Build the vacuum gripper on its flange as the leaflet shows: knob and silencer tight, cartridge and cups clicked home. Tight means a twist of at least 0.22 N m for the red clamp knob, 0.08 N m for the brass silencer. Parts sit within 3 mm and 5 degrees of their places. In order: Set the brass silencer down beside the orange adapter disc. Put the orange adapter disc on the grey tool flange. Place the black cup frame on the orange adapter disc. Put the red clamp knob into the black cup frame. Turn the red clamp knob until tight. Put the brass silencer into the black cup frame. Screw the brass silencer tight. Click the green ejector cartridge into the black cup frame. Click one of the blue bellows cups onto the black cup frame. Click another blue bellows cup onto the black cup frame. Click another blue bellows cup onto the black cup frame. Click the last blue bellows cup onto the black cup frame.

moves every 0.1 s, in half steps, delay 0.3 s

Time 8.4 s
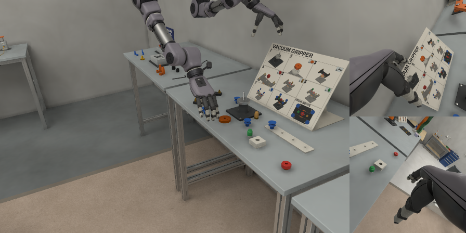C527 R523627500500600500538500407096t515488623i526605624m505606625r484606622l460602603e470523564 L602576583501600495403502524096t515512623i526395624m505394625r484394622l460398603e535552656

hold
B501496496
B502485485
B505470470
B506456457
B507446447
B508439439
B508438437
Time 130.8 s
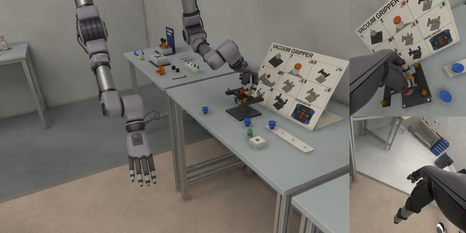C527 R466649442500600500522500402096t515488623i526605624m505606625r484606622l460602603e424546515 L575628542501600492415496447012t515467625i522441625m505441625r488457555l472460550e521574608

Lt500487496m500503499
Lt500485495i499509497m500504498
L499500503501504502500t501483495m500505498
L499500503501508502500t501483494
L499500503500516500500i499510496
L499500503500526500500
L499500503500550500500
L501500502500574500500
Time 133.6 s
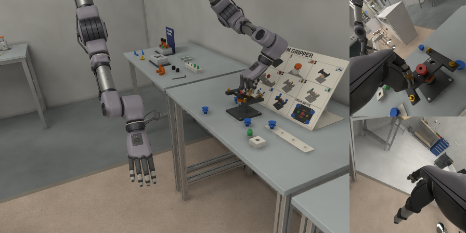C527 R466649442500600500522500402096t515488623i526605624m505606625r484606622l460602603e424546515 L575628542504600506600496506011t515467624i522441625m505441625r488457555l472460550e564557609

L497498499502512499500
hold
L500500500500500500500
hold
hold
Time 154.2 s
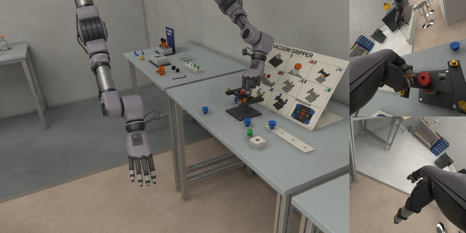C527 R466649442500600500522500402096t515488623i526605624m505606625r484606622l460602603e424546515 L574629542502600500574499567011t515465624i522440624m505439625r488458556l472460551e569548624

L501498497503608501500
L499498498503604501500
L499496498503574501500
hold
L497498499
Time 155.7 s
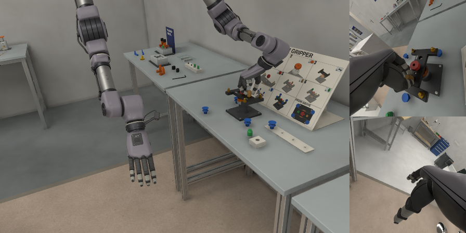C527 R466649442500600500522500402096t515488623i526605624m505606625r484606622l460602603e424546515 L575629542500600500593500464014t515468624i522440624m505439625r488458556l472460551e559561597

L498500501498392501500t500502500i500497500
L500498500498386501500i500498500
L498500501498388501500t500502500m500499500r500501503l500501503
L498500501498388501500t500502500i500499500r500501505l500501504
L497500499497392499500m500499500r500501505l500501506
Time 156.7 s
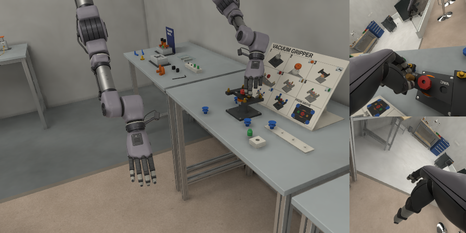C527 R466649442500600500522500402096t515488623i526605624m505606625r484606622l460602603e424546515 L574629542500600502524498597022t515472624i522435625m505435625r489460564l473462558e561549637

L501502497499386498500
L500500496500404496500
L499500498500446496500
hold
hold
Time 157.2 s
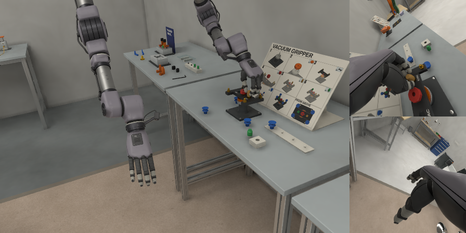C527 R466649442500600500522500402096t515488623i526605624m505606625r484606622l460602603e424546515 L574629542499600500435499576022t515472624i522434626m505434625r489460566l473463560e534564636

hold
L500500500500502500500t500498501i500504500m500502501
L500500500500508500500t500496501i499506500m500504501
L500500500500516500500t500495500i499506500m500505500
L500500500500526500500t500494500i499506500m500506500
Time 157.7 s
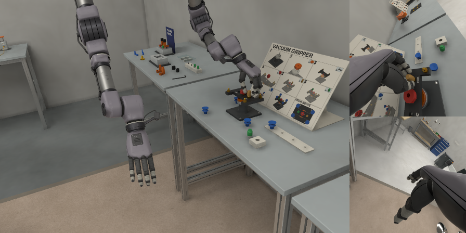C527 R466649442500600500522500402096t515488623i526605624m505606625r484606622l460602603e424546515 L574628542500600500426500567022t515472624i522434626m505435625r489460566l473463560e532565635

L501500502500548500500t500498500i500502500m500506500
L501500502500572500500t500494498i500504499m500502499
L502500504500590500500t501485495i499507497m500505497r500500498l500500498
L501500502500598500500t502478491i499512495m500508495r500500497
L501498502501602502500t502477491i499513495m500509495l500500497
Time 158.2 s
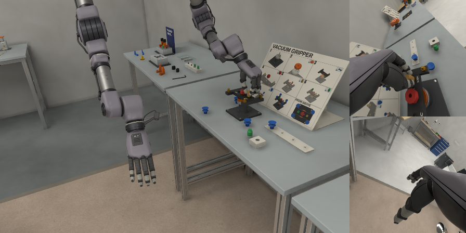C527 R465649442500600500522500402096t515488623i526605624m505606625r484606622l460602603e424546515 L574629542500600500446500584014t515469625i522440626m505441626r489460566l473463560e541560639

L501498502501600502500t502477491i499514495m500510495r500500497
L503498501501600502500r500500497l500500498
L503498501501602502500l500500498
L503498501501602502500r500500497l500500498
L503498501499604503500
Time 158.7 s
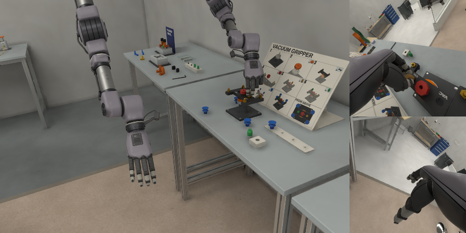C527 R466649442500600500522500402096t515488623i526605624m505606625r484606622l460602603e424546515 L574629542501600500529499596011t515466624i522440626m505441625r489460562l473463556e565547635

L503498501501604502500r500499497l500499498
L502498499501602502500
L502498499503590501500
L502498499503580501500r500499499l500499498
L502498499502566499500
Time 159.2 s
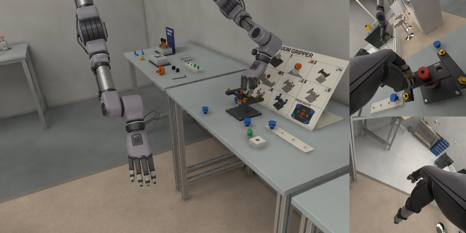C527 R466649442500600500522500402096t515488623i526605624m505606625r484606622l460602603e424546515 L575629542501600499593500537011t515466624i522440626m505441625r488459558l473462553e567553615

L500498500502556499500
L500498500502546499500t502478492r500499499l500499499
L500498500502538499500
L500498500502524499500
hold
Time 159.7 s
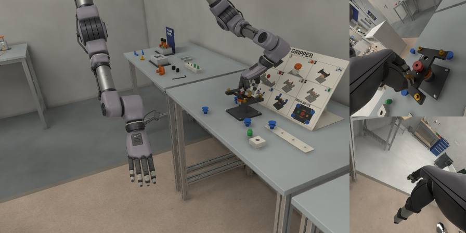C527 R465649442500600500522500402096t515488623i526605624m505606625r484606622l460602603e424546515 L575629542500600499597500476011t516466624i522440626m505441625r488458557l472461551e560560599

hold
L501498502t499478491m500509496
hold
hold
L501498502500498500500t499487496i499508497m500505498
Lt500499500i500501500m500501500
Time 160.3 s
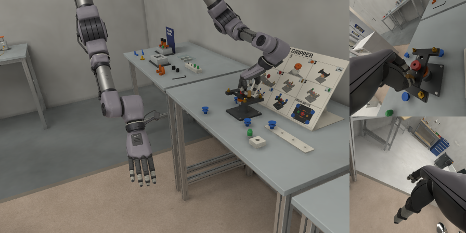C527 R466649442500600500522500402096t515488623i526605624m505606625r484606622l460602603e424546515 L575629542500600500593500463010t517466624i522440626m505441625r488457556l472460551e558561596

L501498502500498500500t500501500i500499500m500499500
hold
Lt500500499i500499499m500499499
Lt500501500i500499500
Lt500504500i500495500m500496500
Lt499505500m500494500r500502504l500501504
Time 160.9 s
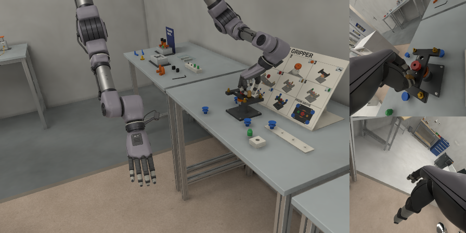C527 R466649442500600500522500402096t515488623i526605624m505606625r484606622l460602603e424546515 L575629542500600500594500465014t517468625i522439626m505439625r488457556l472460551e559561597

Lt499503500r500503506l501502505
Lt498501500m500498500r500502508l501502507
hold
L499500498500496500500r500500504l500500503
L499500498500492500500
L500500500500484500500l500500501
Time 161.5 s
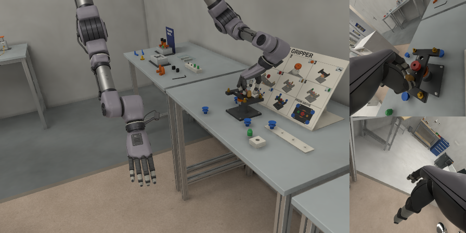C527 R466649442500600500522500402096t515488623i526605624m505606625r484606622l460602603e424546515 L575629542500600500593500464024t516473624i522434626m505433625r489460563l473462557e559561597

L501500502500474500500
L501500502500456500500
L500500500500440500500
L501500502498432501500
L498500501498434501500
